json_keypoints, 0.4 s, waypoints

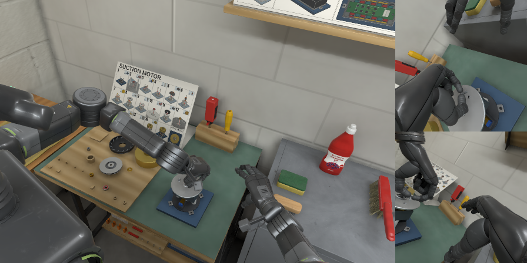R 558 -184 152, 33 56 -76, 49 59 64, 96, tips 15 -12 123, 21 106 124, 4 106 125, -13 107 122, -28 104 102. L 493 -46 120, 4 11 -99, -97 23 -1, 0, tips 17 -36 106, 19 -54 107, 7 -45 64, -10 -41 57, -22 -41 52. Base. Camera -17 -388 868, 63 44 -64, 62 -79 7
{"right": {"points": [518.2, -250.8, 243.1, 529.6, -218.0, 114.4, 586.6, -150.0, 189.1], "thumb": [14.9, -12.1, 123.1], "index": [21.1, 105.7, 124.2], "middle": [4.0, 106.3, 125.3], "ring": [-12.5, 106.7, 121.6], "little": [-28.1, 104.4, 102.2]}, "left": {"points": [488.6, -59.1, 239.2, 483.8, -43.8, 119.8, 503.2, -48.4, 120.1], "thumb": [17.5, -35.9, 106.0], "index": [19.2, -54.3, 107.4], "middle": [6.7, -44.6, 64.4], "ring": [-10.4, -41.5, 57.3], "little": [-21.8, -41.4, 51.9]}, "base": [0.0, 0.0, 0.000]}

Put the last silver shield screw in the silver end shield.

{"right": {"points": [518.0, -251.4, 243.0, 529.4, -218.4, 114.3, 586.7, -150.7, 189.1], "thumb": [14.9, -12.0, 123.1], "ring": [-12.6, 106.7, 121.6]}, "left": {"points": [474.6, -89.0, 243.6, 483.9, -44.5, 132.1, 503.0, -52.3, 132.5], "thumb": [18.4, -39.2, 104.3], "index": [19.8, -51.6, 105.7], "middle": [6.7, -44.6, 64.3], "ring": [-9.7, -40.5, 58.4], "little": [-21.0, -40.0, 52.9]}, "base": [-0.6, -0.4, 0.000]}
